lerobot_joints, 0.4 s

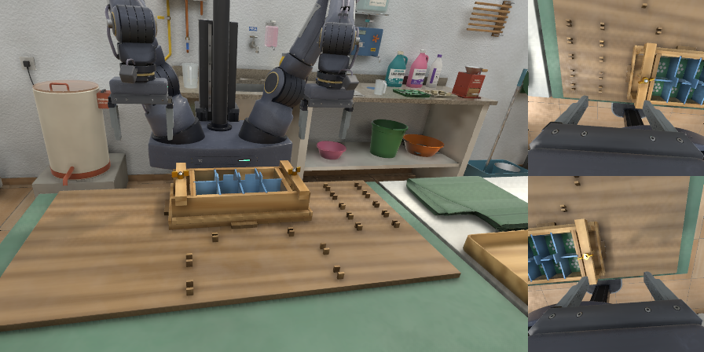R joints -29 10 -22 114 -19 60 17, 371 -206 196, 0 0 -100, 0 -100 0, 100. L joints 20 9 30 115 -27 64 23, 368 224 196, 0 0 -100, 0 -100 0, 100. Torso joints 538. Base. Camera 1114 -108 452, -87 22 -43, 21 98 7
{"right_j1.pos": -29.3, "right_j2.pos": 9.6, "right_j3.pos": -21.7, "right_j4.pos": 114.4, "right_j5.pos": -18.6, "right_j6.pos": 60.5, "right_j7.pos": 17.3, "right_grip.pos": 91, "left_j1.pos": 20.3, "left_j2.pos": 8.6, "left_j3.pos": 30.0, "left_j4.pos": 114.9, "left_j5.pos": -27.3, "left_j6.pos": 63.7, "left_j7.pos": 23.3, "left_grip.pos": 90, "t1.pos": 538.1, "forward.pos": 0.0, "left.pos": 0.0, "turn_left.pos": 0.0}

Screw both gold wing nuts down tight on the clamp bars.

{"done": true}
